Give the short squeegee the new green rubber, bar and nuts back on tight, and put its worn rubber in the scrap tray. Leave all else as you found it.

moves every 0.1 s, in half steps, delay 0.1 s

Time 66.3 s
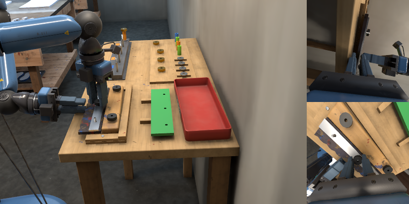C529 R448615457500600500591500459027e374548427 L436619461599510502510401500016e356564520

R500500500500386498500
R500500500500386500500
R500500500500386500500
R500500500500384500500
R500500500500384500500
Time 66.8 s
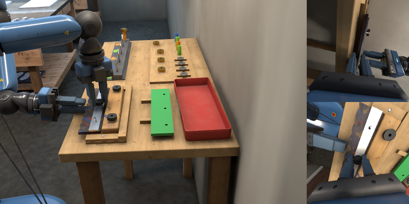C529 R448615457500600500579500561027e374548427 L436619461599510502510401500016e356564520

R500500500500386498500
R500500500500386498500
R500500500500384500500
R500500500500384500500
R500500500500386500500
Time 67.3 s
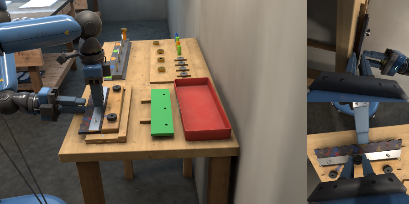C529 R448615457500600500480500598027e374548427 L436619461599510502510401500016e356564520

R500500500500386500500
R500500500500386500500
R500500500500386500500
R500500500500386500500
R500500500500386500500
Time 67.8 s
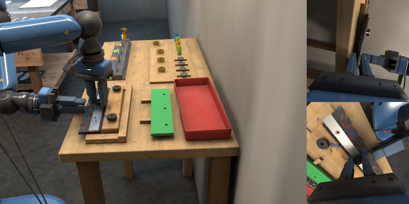C529 R448615457500600500404500527027e374548427 L436619461599510502510401500016e356564520

R500500500500384500500
R500500500500384500500
R500500500500386500500
R500502500500386500500
R500502500500388500500
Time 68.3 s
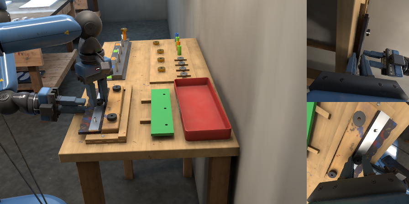C529 R448614457500600500432500426027e374548427 L436619461599510502510401500016e356564520

R500502500500398500500
R500502500500416500510
R500502500500450500508
hold
hold
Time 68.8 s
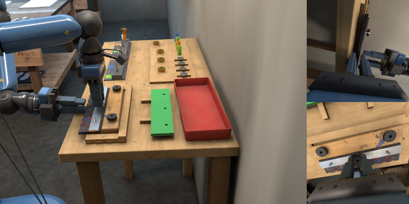C529 R448614457500600500499500400027e374548427 L436619461599510502510401500016e356564520

hold
hold
hold
hold
R498498500500536500500
R500498500500574500500
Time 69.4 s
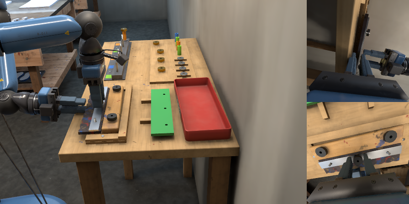C529 R448615457500600500499500400035e374548427 L436619461599510502510401500016e356564520

R500500500500596500500
R500500500500608500500
R500500500500612500500
R500498500500614500500
R500498500500616500500
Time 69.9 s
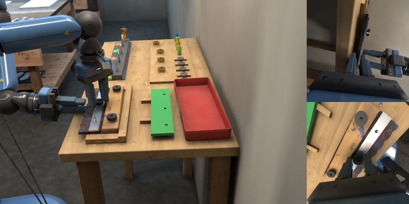C529 R448615457500600500420500440035e374548427 L436619461599510502510401500016e356564520

R500500500500616500500
R500500500500614500500
R500498500500614500500
R500498500500614500500
R500500500500614500500
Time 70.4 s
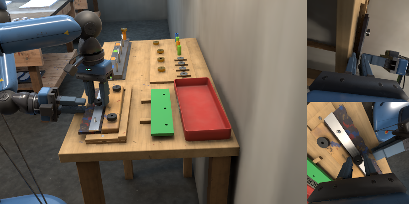C529 R448614457500600500410500544035e374548427 L436619461599510502510401500016e356564520

R500500500502614500500
R500498500502614500500
R500500498500614500500
R500500500500616500500
R500498500500616500500
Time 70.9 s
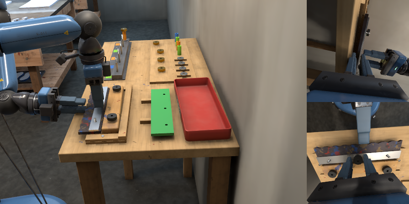C529 R448615456501600500499500600035e374548427 L436619461599510502510401500016e356564520

R500498500502614500500
R500500500502614500500
R500500500500614500500
R500498500500614500500
R500498500502614500500
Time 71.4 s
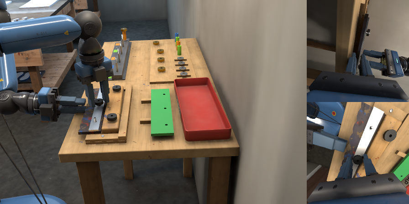C529 R448614456501600500589499546035e374548427 L436619461599510502510401500016e356564520

R500500500502616500500
R500500500500612500500
R500500500500600500500
R500498500500584500465
R498498500500550500500
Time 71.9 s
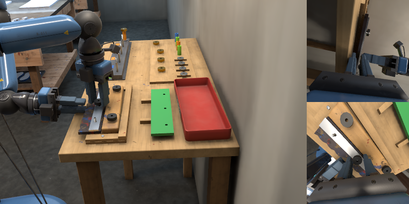C529 R448614456501600500584499445035e374548427 L436619461599510502510401500016e356564520

hold
hold
R500500498500494500500
R500500500500464500500
R500500500500430500500
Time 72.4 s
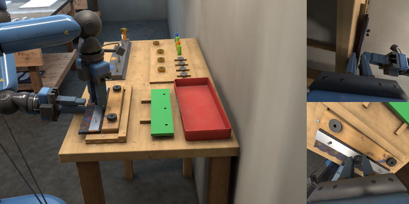C529 R448614457501600500571500429027e374548427 L436619461599510502510401500016e356564520

R500500500500404500500
R500500498500392500500
R500500498500386500500
R500500498498386500500
R500500498498386498500
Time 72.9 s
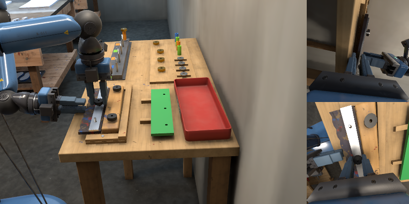C529 R448614457500600501599500511027e374548427 L436619461599510502510401500016e356564520

R500500498500384498500
R500502498500386500500
R500502500498386500500
R500502500500384498500
R500502498500384498500
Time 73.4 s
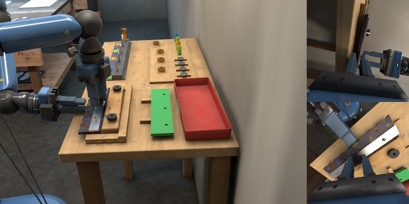C529 R448614457500600500535500594027e374548427 L436619461599510502510401500016e356564520

R500502498500386500500
R500502498500386500500
R500502498500384498500
R500502498498384498500
R500502498498386500500
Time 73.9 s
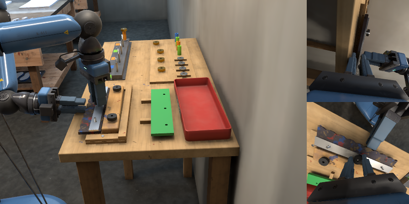C529 R448614457500600501432500574027e374548427 L436619461599510502510401500016e356564520

R500502500498386500500
R500502500500386500500
R500502500500386500500
R500502498500386500500
R500502498498386498500
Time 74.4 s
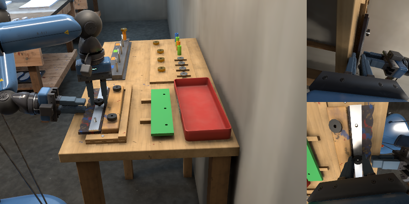C529 R448614457500600501404500473027e374548427 L436619461599510502510401500016e356564520

R500502500498384498500
R500502500500386500500
R500502500500400500500
R500500498500418498500
R500496498500450498500
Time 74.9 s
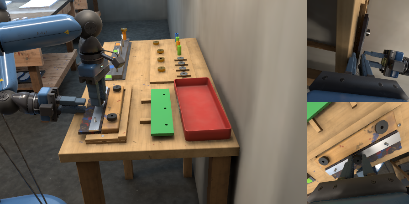C529 R448614457500600500476500403027e374548427 L436619461599510502510401500016e356564520

R500492500
R500488500
R500486500
R500486500
R500488500
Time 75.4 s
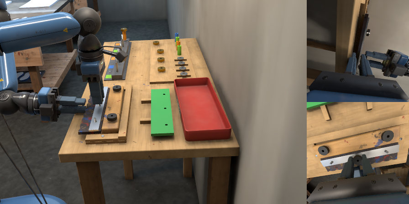C529 R448612456501600501498501400027e373548427 L436619461599510502510401500016e356564520

hold
hold
hold
R511498493500502500500 L506500499
R524498484500504500500 L514500497
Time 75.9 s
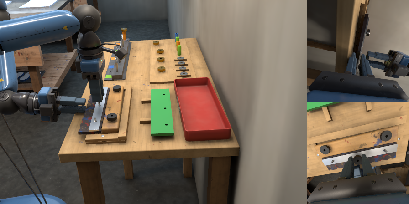C529 R448611456501600501498501400027e373548427 L436619461599510502510401500016e356564520

R534500477500506500500 L518500498
R541502472500508500500 L518500498
R541502472500508500500 L516500497
R534504477500508500500 L514500499500498500500
R521510486
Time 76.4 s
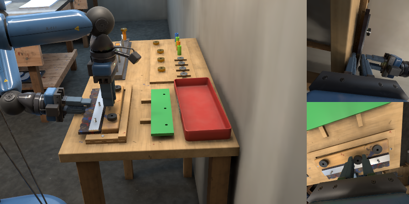C529 R458611450500600501491501400027e381543426 L441619461599510502510401500016e356565518

R509514493 L502500500
R502514498
R500514500
hold
hold
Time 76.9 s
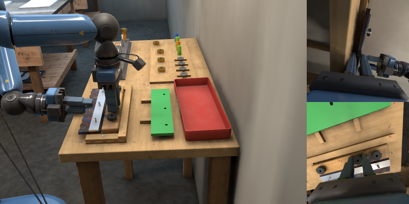C529 R460615448501600501490501401027e385539426 L442619461599510503510401500016e357565517

R500502500500500500510 L500500500500500500485
hold
hold
hold
hold
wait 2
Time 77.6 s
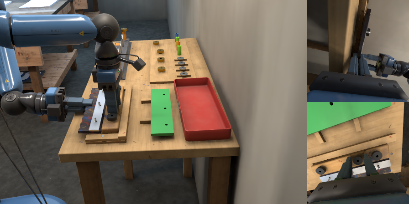C529 R460615448501600500490501401037e385539426 L442618461600509503509400501007e357565517

hold
R500482500500504500500 L498502500500500500500
R500466500502514502496 L498498500500500498500
R496470504508548505500 L498494500500500496500
R489480505515584507500 L498492500501502492500
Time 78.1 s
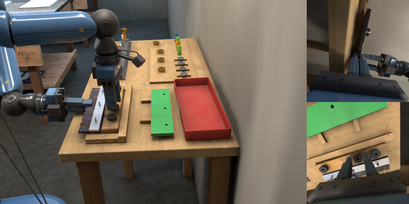C529 R460611448500600501485501401037e384540425 L442618461600508503508400500007e357565517

R487488507517598510500 L500492498501502490500
R489492505517600514500 L500492498499500490500
R489494505518602518500
R491494507518602520500 L500496500
R491496507516600524500
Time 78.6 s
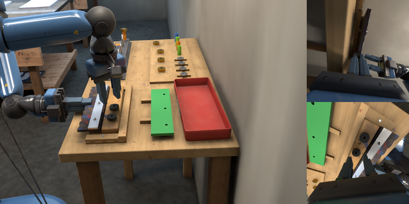C529 R458608450498598518413507452033e381544421 L442617461600501502501400500007e358565515

R489496507516600528500
R489496507517598532500
R489498505517596536500 L498498500
R489498505516596540500
R491498505516596542500
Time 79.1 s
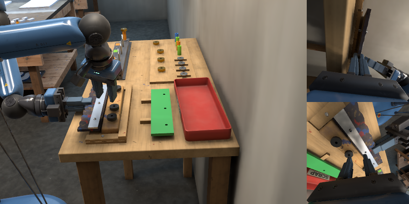C529 R455607452497593536411481542033e378547417 L442617461600501502501400500007e357565515

R489498507516592546500
R489498507516590550500
R491500505515590552500
R489502505515588556500
R489502505517584560500
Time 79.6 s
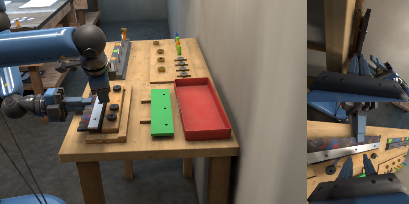C529 R453607453497585553491447584033e375549413 L442617461600501502501400500007e357565515

R489500505516582562500
R489502505516580566500
R491502505516578568500
R489504505516576570500
R489504505514570570500
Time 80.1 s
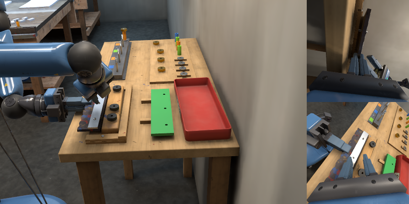C529 R450607455496573568579460547033e373551410 L442617461600501502501400500007e357565515

R494508503511554555500
R496514504508538539500
R498516502506520521500
R500516500501506506500
R500514500
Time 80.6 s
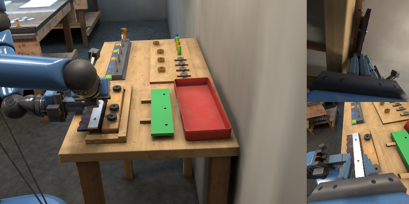C529 R448610456498564577600500503033e372551409 L442617461600501502501400500007e357565515

R498512500500500498467
hold
R498502500
hold
hold
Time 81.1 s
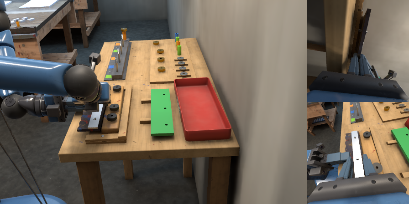C529 R448613456498564577600500502033e373551409 L442617461600501502501400500007e357565515

hold
hold
hold
R500492500
R500486500
R500484500
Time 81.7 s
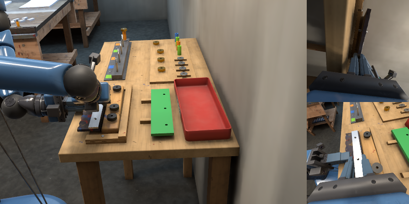C529 R448613456498564577600500502025e373551409 L442617461600501502501400501007e357565515

R500480498
R501462490
R500446476500502500500
R496444451500508500500
R494448429500516502500
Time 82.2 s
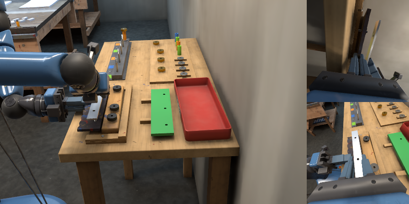C529 R448604453499565576600500501025e370553408 L442617461600501502501400501007e357565515

R495466407502526502500 L498492500
R494482391502534500500 L500484500
R490490387500538500500 L500480500
R491490385500540500500 L500476500500500500500
R493490385500538500500 L502470500499500506500
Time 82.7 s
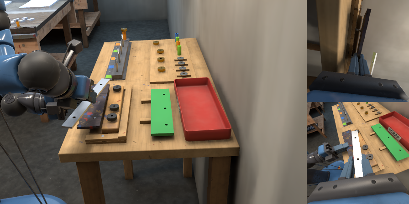C529 R447595427519564574597500475025e357559400 L442614461600501502501400500007e357565517

R493492385500538500500 L506460501499500512500
R494492391498536500500 L512444503500498524500
R495492401498532500500 L522434502501498534500
R497494425500524500500 L550446501499500536500
R496498451500516500500 L580466499497500532500
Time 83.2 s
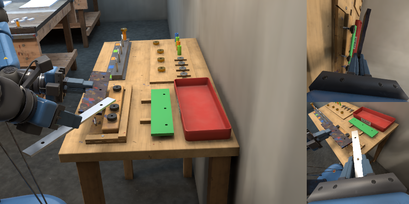C529 R445593396543565563582500443025e348561395 L445602461598520503520402500007e351563525

R498500478 L600486499499500528500
R501500494500502500500 L609500498500500524500
L612506500500500522500
L612508500500500522500
L610508500500500524500
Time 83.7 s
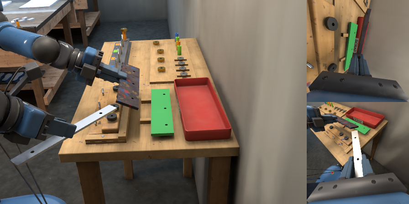C529 R444593389548564560578500437025e347561394 L472598461589546502546411501007e358565510

L608506500500500524500
L610506500500500524500
L608508500500500524500
L604508502500498522500
L596506501500498520500
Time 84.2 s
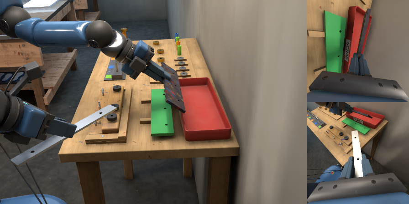C529 R444593390548564560578500437025e347561394 L503600461576564502564423502007e387560496

L574504501499500516500
L546502500499500512500
L520500500
hold
hold
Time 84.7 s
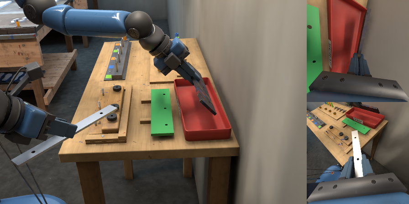C529 R444593390548564560578500437025e347561394 L521601461567574502574433502007e407550490

L498498500500500500500
L500502500
L506514499500500502500
L512526499
L518534502
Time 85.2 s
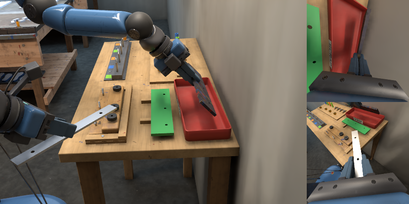C529 R444593390548564560578500437025e347561394 L521603461567574502574433502007e408549489

L518540502
L514534501
L510524501500500500500
L508516499
L504514498500500500540
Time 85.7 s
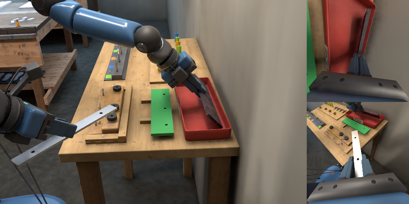C529 R444593390548564560578500437025e347561394 L526612461567575502574433502007e416543487

L500506500500500500540
L498500500500500500540
L500498500500500500540
L500498500500500500540
L500498500500500500540
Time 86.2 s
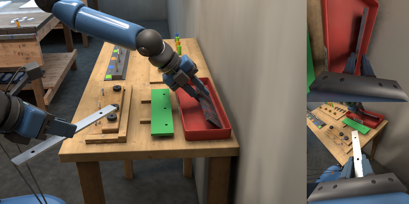C529 R444593390548564560578500437025e347561394 L527615461566575502575433502028e418541487

L498500500500500500530
hold
hold
hold
hold
